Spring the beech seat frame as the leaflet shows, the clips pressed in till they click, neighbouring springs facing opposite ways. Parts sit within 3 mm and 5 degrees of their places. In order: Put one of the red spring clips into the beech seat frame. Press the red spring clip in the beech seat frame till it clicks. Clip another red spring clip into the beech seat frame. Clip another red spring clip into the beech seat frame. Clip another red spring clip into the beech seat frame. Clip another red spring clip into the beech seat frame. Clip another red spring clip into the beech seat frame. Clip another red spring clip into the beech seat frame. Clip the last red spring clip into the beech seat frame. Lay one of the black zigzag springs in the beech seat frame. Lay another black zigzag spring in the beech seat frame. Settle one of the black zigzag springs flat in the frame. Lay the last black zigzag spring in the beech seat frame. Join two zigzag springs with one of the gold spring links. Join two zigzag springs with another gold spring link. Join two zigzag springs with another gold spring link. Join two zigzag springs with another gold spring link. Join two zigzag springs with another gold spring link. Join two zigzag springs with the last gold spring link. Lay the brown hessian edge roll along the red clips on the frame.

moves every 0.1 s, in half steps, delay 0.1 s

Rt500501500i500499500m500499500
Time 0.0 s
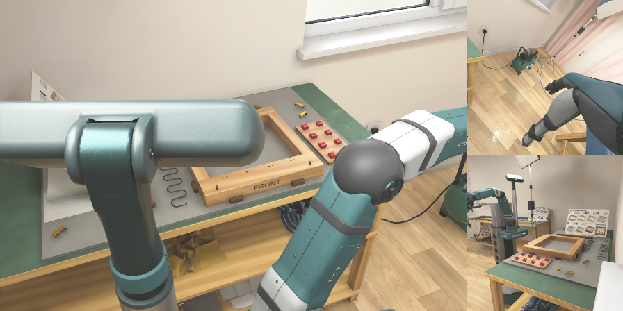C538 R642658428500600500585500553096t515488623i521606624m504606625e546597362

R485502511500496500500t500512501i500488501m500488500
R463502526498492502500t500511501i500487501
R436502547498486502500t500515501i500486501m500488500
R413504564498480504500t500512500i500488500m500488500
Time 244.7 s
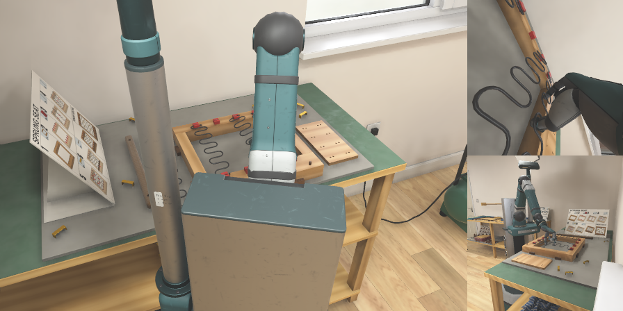C538 R528690524537588530464484592032t515515625i515580626m506544570e518574433

Rt500495500i500503500m500500503
Rt500494500i500505500m500500504
Rt500493500i500505500
Rt501493500
Rt501493500i500501500
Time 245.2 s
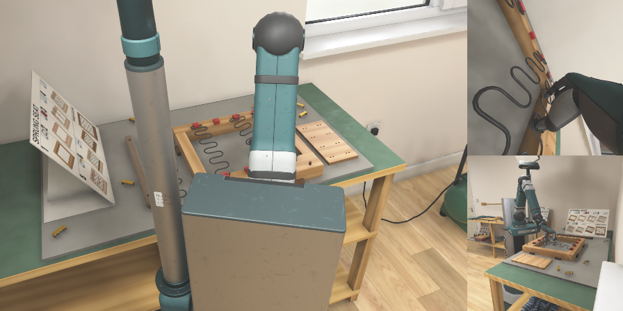C538 R528690524537588530464483592036t515513625i515584626m506544574e518574433

Rt501492499
R498496496
R496488492500498500500t500492499
R494478490t500492499
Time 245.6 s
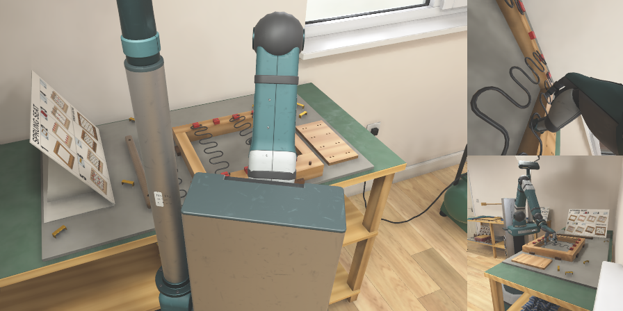C538 R528690524537588530464484592038t515511624i515585626m506544574e518574433

R494468494
R496466496
R498468498
R500476500t499503501
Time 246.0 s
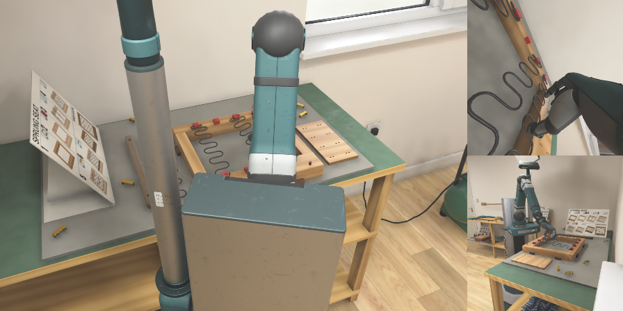C538 R527684523537588530463484592045t516504624i515585626m506544574e517572427

Rt499505501
hold
Rt500503500
hold
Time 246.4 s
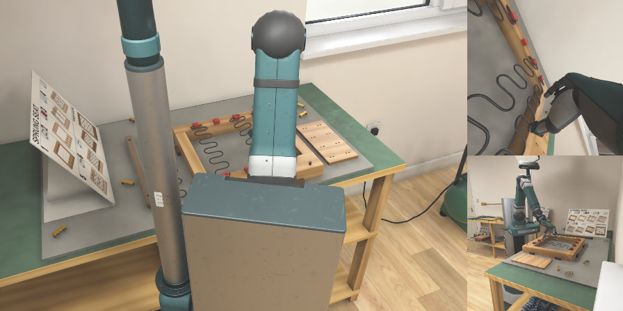C538 R527681523536588530463484592042t515508624i515585626m506544574e517571425

hold
hold
R502504504490500502500
R502512506480502503500
R504518510474504505500
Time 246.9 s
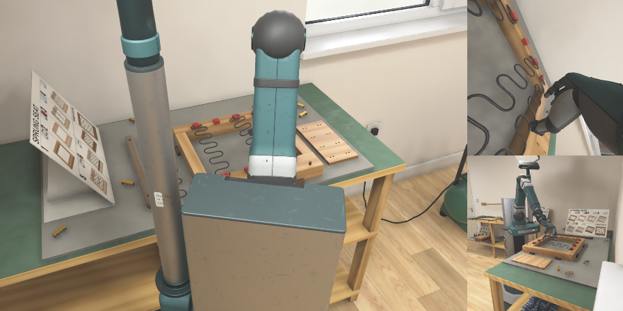C538 R528682523536589527464487592041t515509624i515585626m506544574e517571425

R504522508476504505500
R502528506484502503500
R500534502492500502500
R500524502
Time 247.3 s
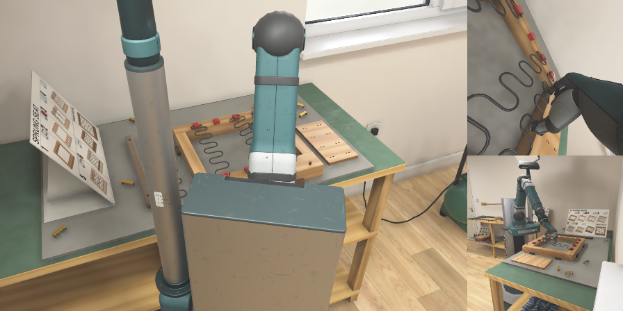C538 R528687524534593513466499594041t515509624i515585626m506544574e518573430

R500508500500500500500
R502500500
hold
hold
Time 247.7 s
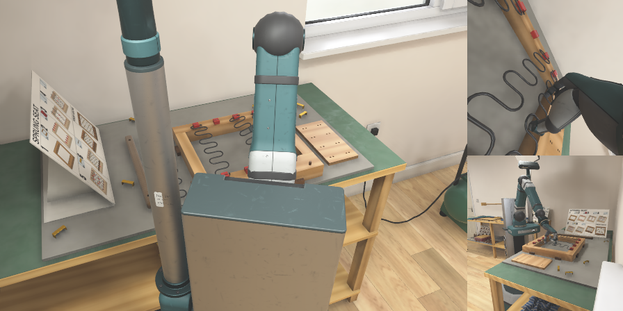C538 R528689524534593512466500594041t515509624i515585626m506544574e518574432

hold
Rt500504500i500497500
hold
Rt500504500i500497500
Rt500504500i500496500
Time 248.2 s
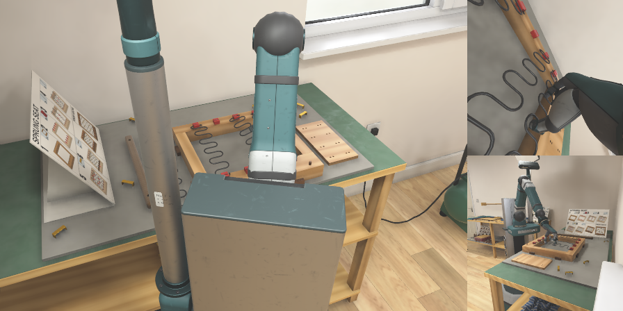C538 R528689524534593512466500594036t515512624i515583626m506544574e518574433

Ri500496500
Rt500503500i500496500
Rt500501500i500498500m500500499
Rm500500498
R500492500t500503500i500497500m500500497
R500476500m500500497
R500468500
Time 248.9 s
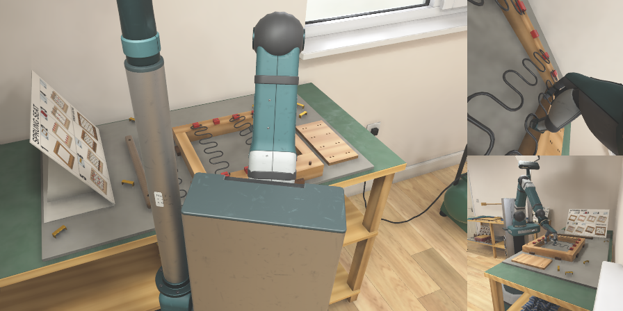C538 R528689524534593512466500594034t515513624i515580626m506544573e518574432

R502472502502496496500
R502486504502496496500m500500499
R502494504
hold
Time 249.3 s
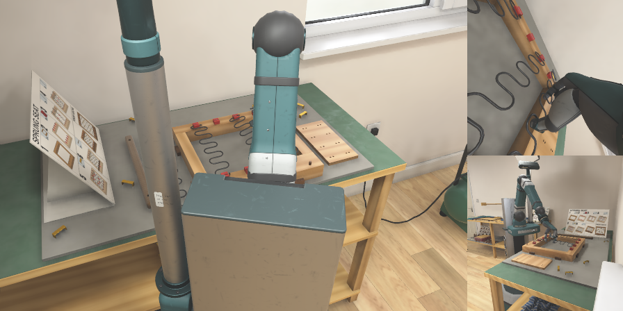C538 R528684524535593514464500593033t515514624i515580626m506544571e518572429

hold
hold
hold
R502508498
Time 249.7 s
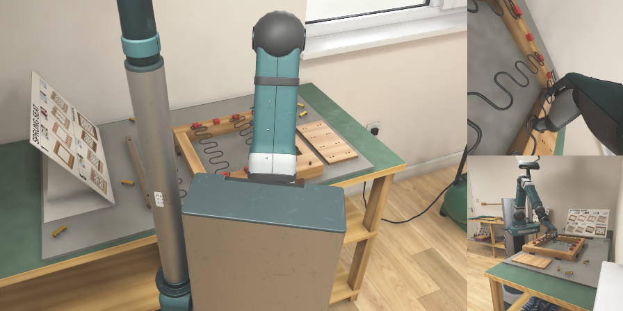C538 R529684525535593514464500593033t515514624i515580626m506544570e518572429

R502516496
R502518496
R502516498
R500514500
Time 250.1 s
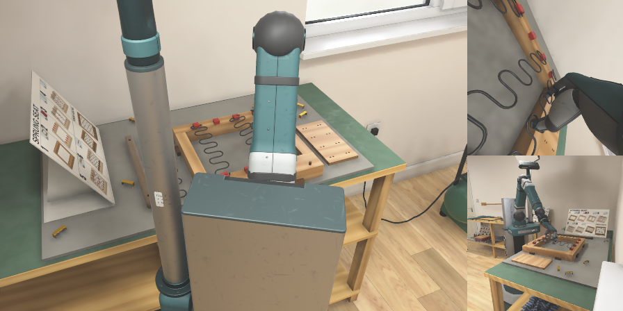C538 R529686524535593514464500593033t515514624i515580626m506544570e518573430

R500514500
R500508500
hold
hold
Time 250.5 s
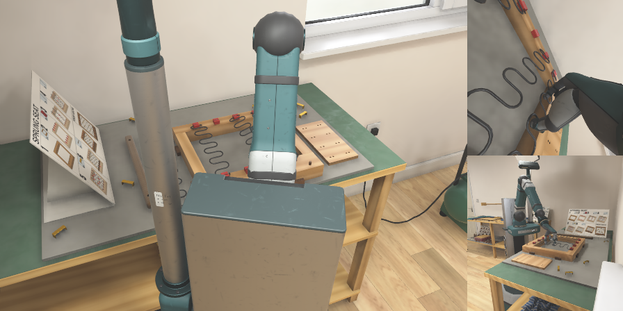C538 R529689524535593514464500593033t515514624i515580626m506544570e518574432

R500500500
Rt500501500i500499500
Rt500499500i500501500
Rt500496500i500503500
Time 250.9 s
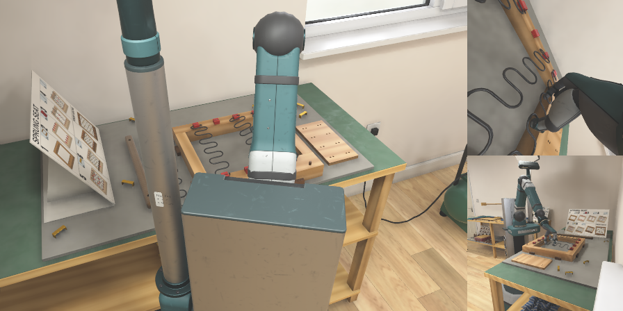C538 R529689524535592514464500593033t515514624i515580626m506544570e518574432

Rt500495500i500505500
hold
Rm500500501
Rm500500502
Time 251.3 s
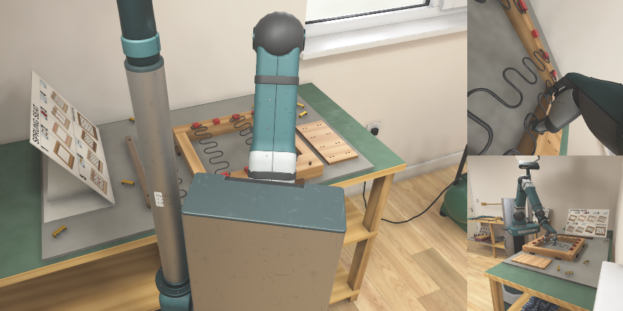C538 R529689524535592514464500593040t515510625i515585626m506544570e518574432

Rm500500503
R498490498m500500503
R494480496
R494470496
R496466498
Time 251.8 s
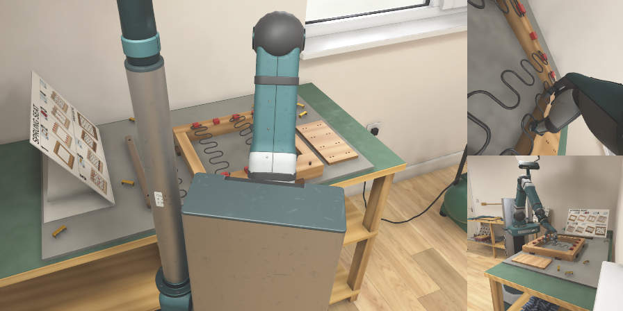C538 R528686524535593514464499593041t515508624i515585626m506544574e518573431

R498466500i500499500
R500472500500500500500
R500482500
hold
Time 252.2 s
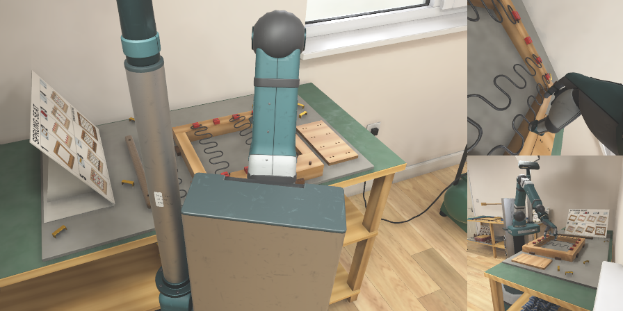C538 R528680523535593514464499593041t515508624i515585626m506544574e517571426

hold
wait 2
R480500493498500504500t500499500i500501500
R457500484496500508500
R437500477495500512500
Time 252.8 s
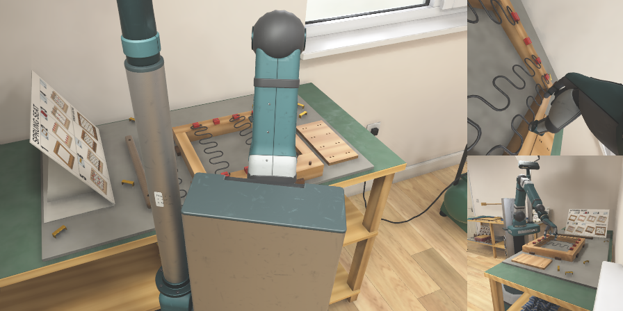C538 R527680523534593514464499593041t515508624i515585626m506544574e517571425

R429500476495500514500
R435500479495500512500
R451500484495500510500
R472500491
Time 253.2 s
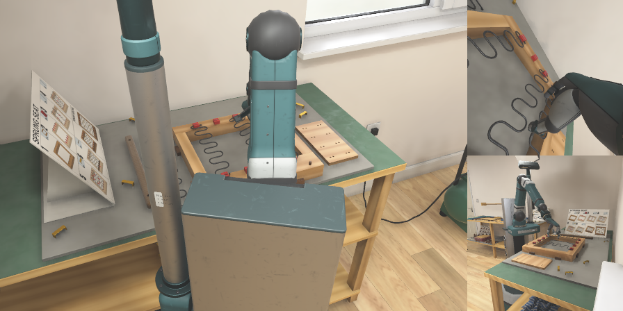C538 R514680518526596511464500593042t515508624i515585626m506544574e514570422

hold
hold
hold
hold
R498520500
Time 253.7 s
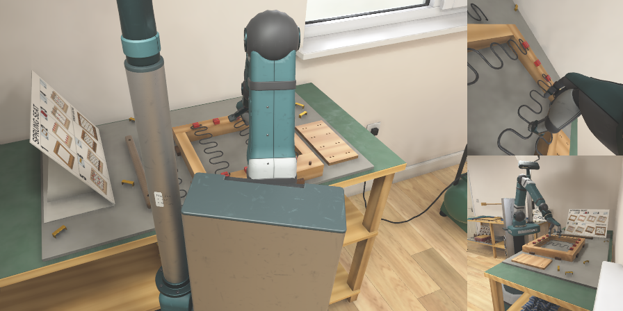C538 R510680517524597509464500593042t515508624i515585626m506544574e514569421

R496538498
R496546500
R498538500
R500524500
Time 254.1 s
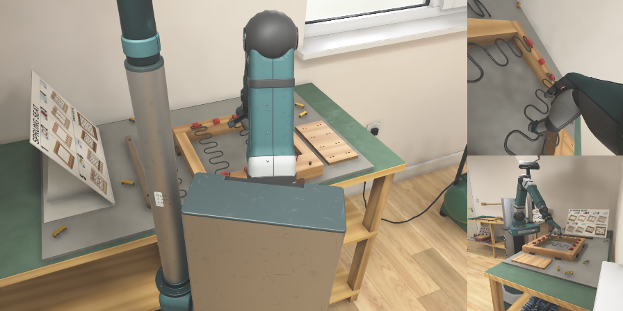C538 R510686517524597509464500593042t515508624i515585626m506544574e513571426

hold
hold
hold
Rt500504500i500492500
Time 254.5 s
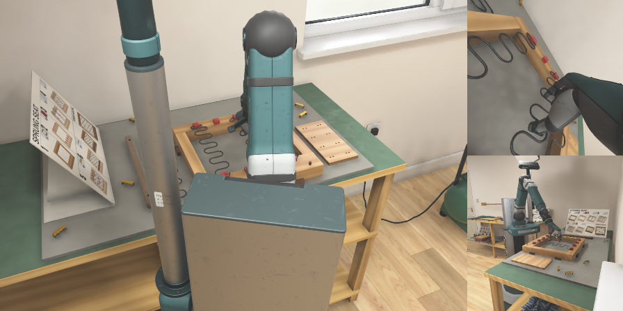C538 R510689517524597509464500593042t515508624i515585626m506544574e513572428

hold
Ri500497500
Rt500504500i500497499
Rt500499500
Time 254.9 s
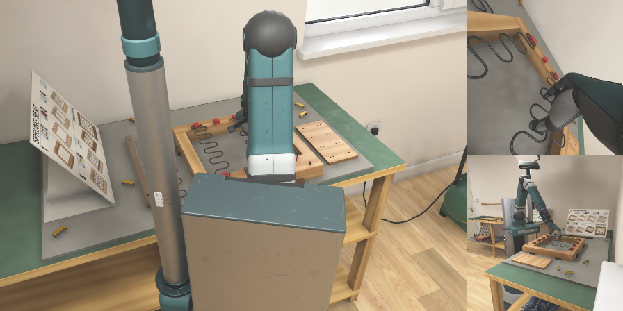C538 R510689517524597509464500593036t515511624i515580626m506544574e513572428

Rt501501500i501495499m500500499
R500492500m500500498
R500478500t500503500i500497500m500500497
R502470500
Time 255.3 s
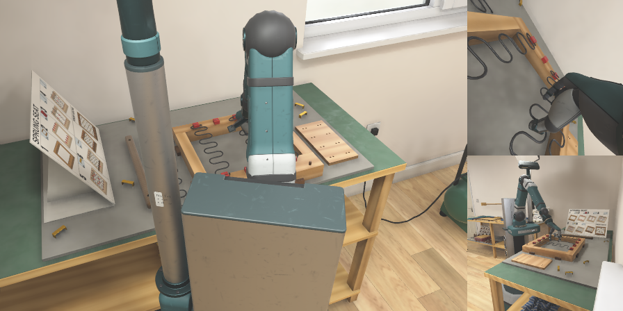C538 R510688517524597509464500593035t515510625i516577625m506544572e513572428

R506472502
R506482502502500498500m500500499
hold
hold
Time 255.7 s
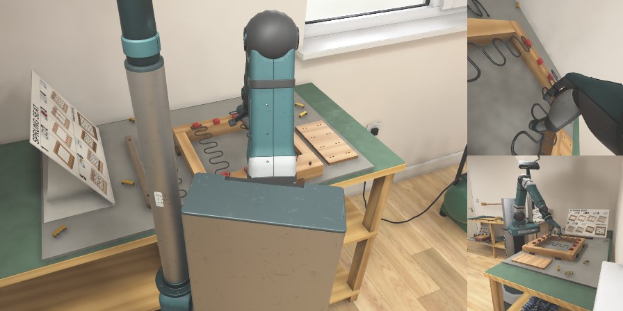C538 R510683518524596510464500593035t515511625i515577625m506544571e514570424

hold
hold
hold
R504510502498500500500
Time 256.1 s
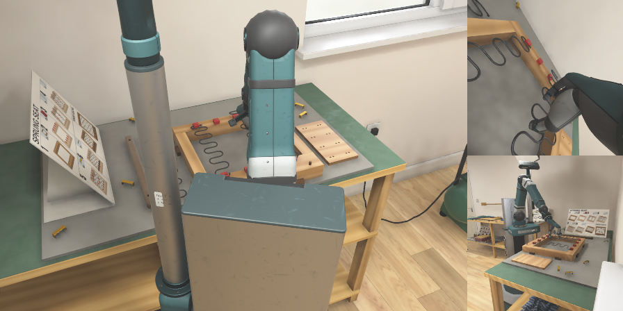C538 R510683518524596510464500593035t515511625i515577625m506544570e514570424

R506520502
R506522502498500500500
R502518500
R500516500500500500500
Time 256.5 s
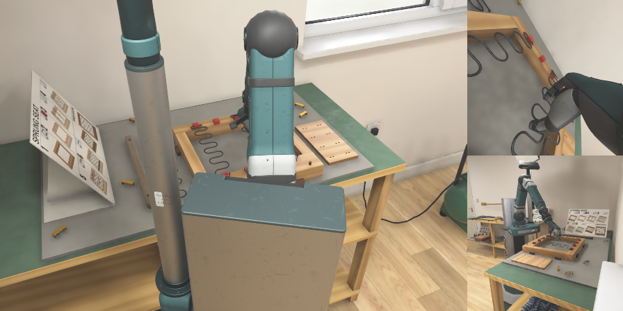C538 R511687518525596509464501593035t515511625i515577625m506544570e514571426

R500516500
hold
Rt500503500i501497500
hold
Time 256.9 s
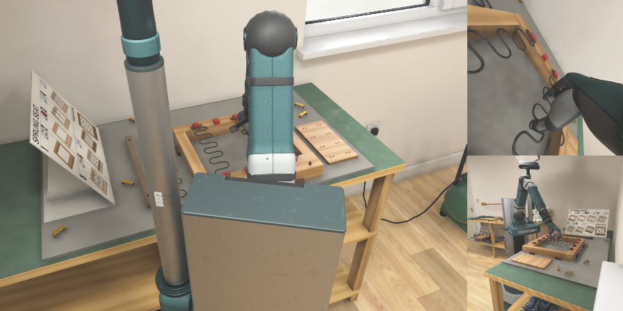C538 R511689518525596509464501593034t515511625i515577625m506544570e514572429

hold
R500500500t500501500i500498500
Rt500499500i499500500
Rt500497500i499502500
Rt500495500i500505500
hold
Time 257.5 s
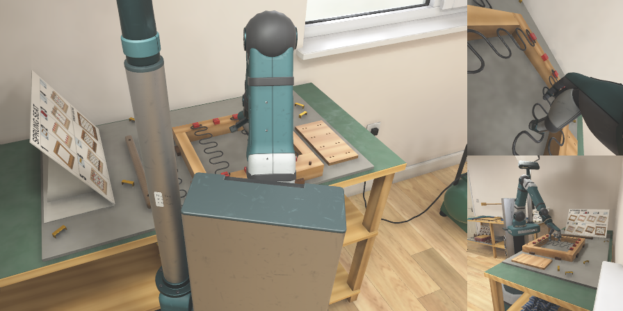C538 R511689518525596509464501593036t515510625i515578625m506544570e514572429

Rt500499500i500506500
Rt500501500m500500502
Rm500500503
R500494500m500500503
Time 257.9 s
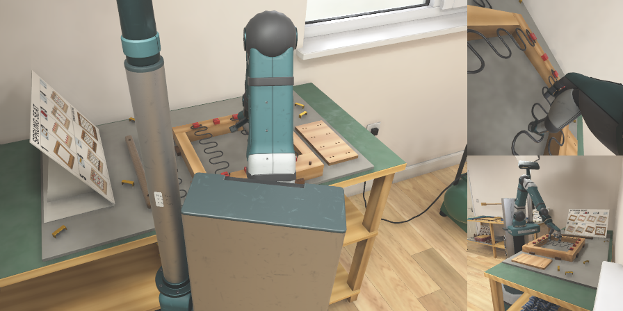C538 R511689518525596509464501593041t515508625i515585626m506544571e514572429

R498484498m500500502
R496474498
R496468498m500500501
R498466500
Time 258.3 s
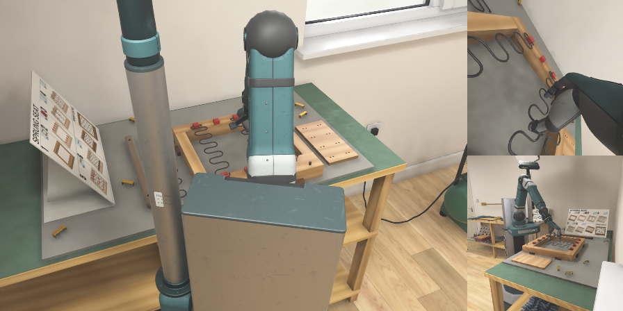C538 R511686518525597509464501593041t515509625i515585625m506544574e514571426

R500468500
R500476500
R500488500
hold
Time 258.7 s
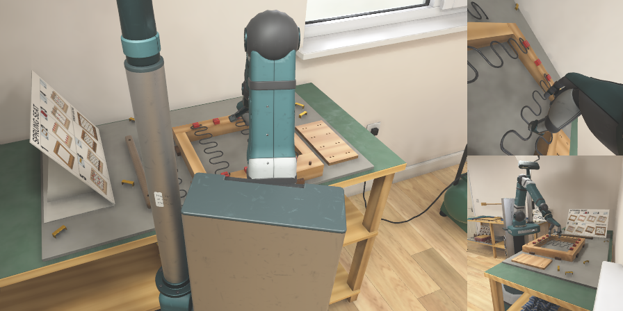C538 R511680518525597509464501593041t515509625i515585625m506544574e514570422

hold
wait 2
R477500489500500504500t500499500i500501500
R451500476498500510500
R422498462499502516500
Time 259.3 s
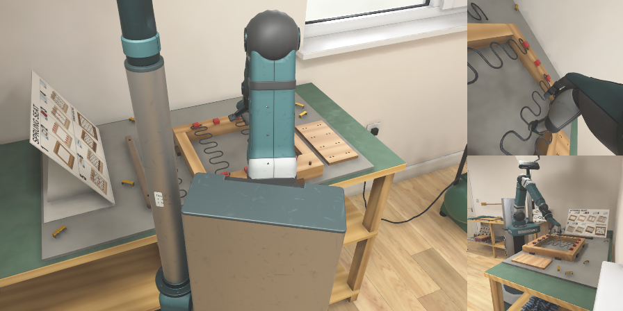C538 R509680517524597509464500593041t515508625i515585625m506544574e514569421

R404500453497502520500
R391500447495502522500
R385500444493502524500
R381500444493502524500
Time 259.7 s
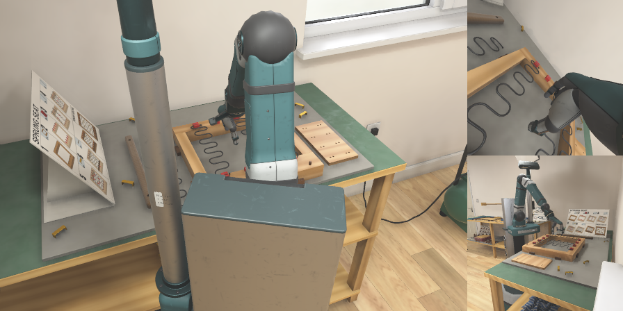C538 R491680508511599507465498594042t515508625i515586625m506544574e511568416

R381502444491500524500
R381510444489500523500
R383522444489500523500
R395542449491500520500
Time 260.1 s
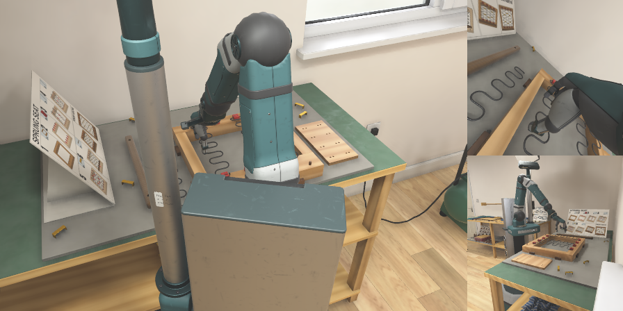C538 R468681497496600501466497594042t515508625i515586625m506544574e508568413

R412556458491500516500
R432554467493500512500
R453540476494498508500
R473522485
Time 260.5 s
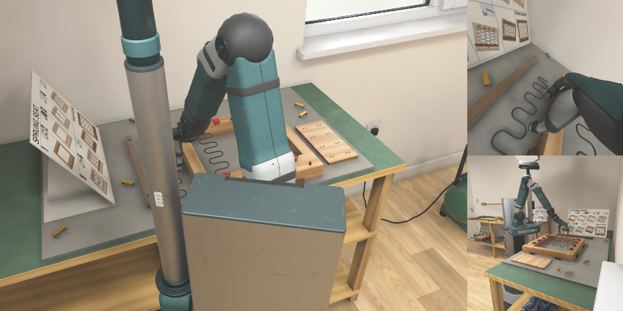C538 R450691489484599495466500594042t515508625i515586625m506544574e499571420

hold
hold
hold
hold
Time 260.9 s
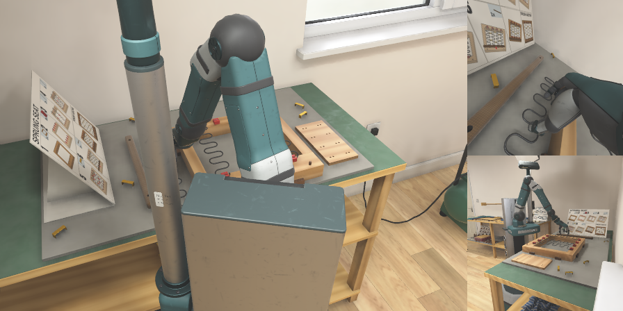C538 R447693487483598494466500594042t515508625i515586625m506544574e498571421

hold
R500518500
R498536500
R498544500
R498538500
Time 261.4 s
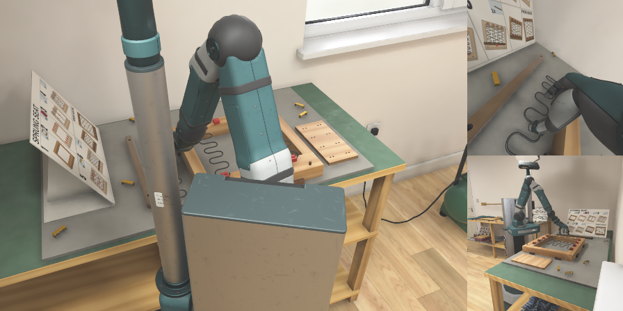C538 R447696487483598494466500594042t515508625i515586625m506544574e497572424

R502522500
R502508500
hold
hold
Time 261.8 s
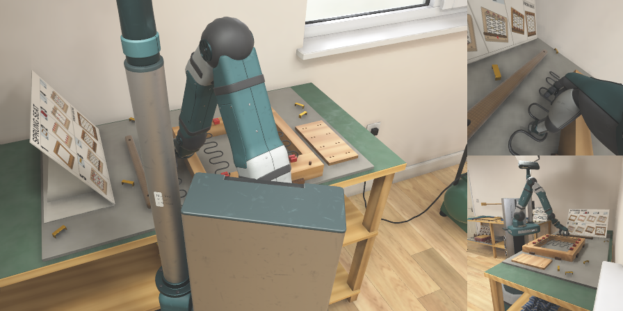C538 R447702487483598494466500594042t515508625i515586625m506544574e494574428

Rt500504500i500496500
hold
Ri500495500
Rt500503500i500495500
Rt500503500i500495500
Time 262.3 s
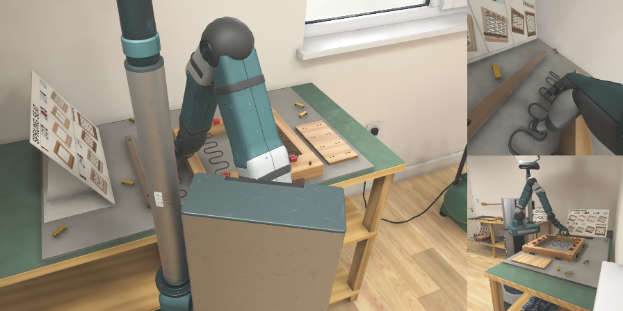C538 R447702487483598494466500594037t515511625i515582626m506544574e494574428

hold
Rt500501500
Rm500500498
R500496500t501502500i501497500m500500497
R500482500
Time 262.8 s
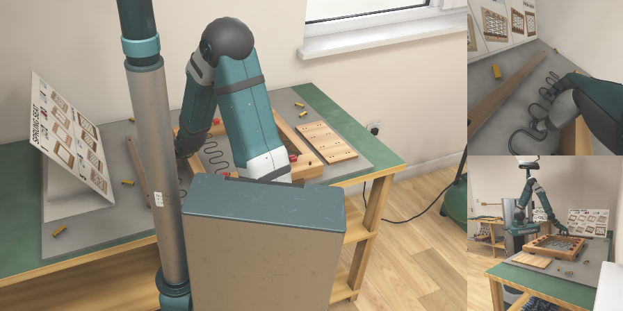C538 R447702487483598494466500594035t515512625i515579626m506544573e494574428

R500464500498502502500t500503500m500500498
R506440504492512502500i500497500
R515420511484522505500m500500499
R523398517476536507500
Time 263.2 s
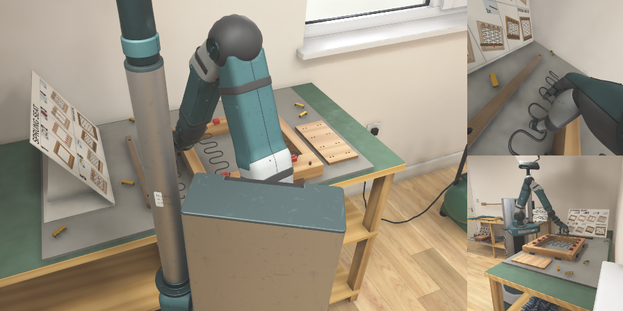C538 R448693488481598491471503596034t515512625i515578626m506544571e498572423

R529386521470544509500
R533378522466550508500
R535382524464554508500
R539404526464558508500
